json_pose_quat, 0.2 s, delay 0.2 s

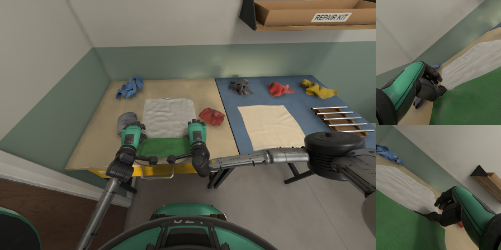R 477 -17 811, 65 5 -76, 76 4 65, 17, tips 15 31 125, 21 63 125, 4 63 125, -13 63 122, -28 65 109. L 463 213 812, 65 3 -76, -76 -5 -65, 17, tips 15 -31 125, 21 -62 125, 4 -63 126, -12 -63 122, -28 -65 109. Base. Head 0 46. Camera 128 0 1301, 61 0 -79, 0 -100 0
{"right": {"position": [0.477, -0.017, 0.811], "rotation": [0.233, 0.644, 0.683, 0.255], "gripper": 0.017, "thumb": [0.015, 0.031, 0.125], "index": [0.021, 0.063, 0.125], "middle": [0.004, 0.063, 0.125], "ring": [-0.013, 0.063, 0.122], "little": [-0.028, 0.065, 0.109]}, "left": {"position": [0.463, 0.213, 0.812], "rotation": [0.249, -0.682, 0.644, -0.241], "gripper": 0.017, "thumb": [0.015, -0.031, 0.125], "index": [0.021, -0.062, 0.125], "middle": [0.004, -0.063, 0.126], "ring": [-0.012, -0.063, 0.122], "little": [-0.028, -0.065, 0.109]}, "base": [0.000, 0.000, 0.000], "head": [0.000, 0.803]}

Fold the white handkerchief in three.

{"right": {"position": [0.475, -0.016, 0.812], "gripper": 0.022, "thumb": [0.015, 0.029, 0.125], "index": [0.021, 0.065, 0.125], "middle": [0.004, 0.065, 0.125], "ring": [-0.013, 0.066, 0.122], "little": [-0.027, 0.068, 0.109]}, "left": {"position": [0.461, 0.213, 0.813], "gripper": 0.022, "thumb": [0.015, -0.029, 0.125], "index": [0.021, -0.065, 0.125], "middle": [0.004, -0.065, 0.126], "ring": [-0.012, -0.066, 0.122], "little": [-0.028, -0.067, 0.109]}}
